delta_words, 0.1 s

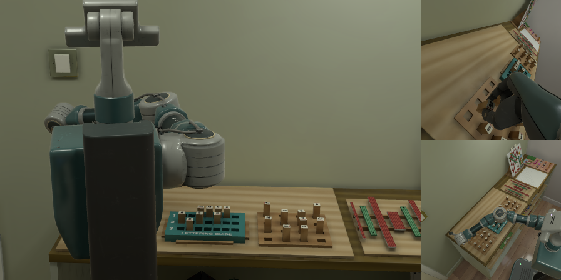R -296 721 1831, 0 100 0, 98 0 18, 6, tips 15 32 124, 16 60 126, 7 46 62, -10 42 57, -22 41 51. Base. Camera 830, 0 31 95, 100 0 0

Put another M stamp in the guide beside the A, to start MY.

R right 41 up 14 near 7 ccw 17 close 6t501513496i502488495m500500500r500499500l501499501 B500500500
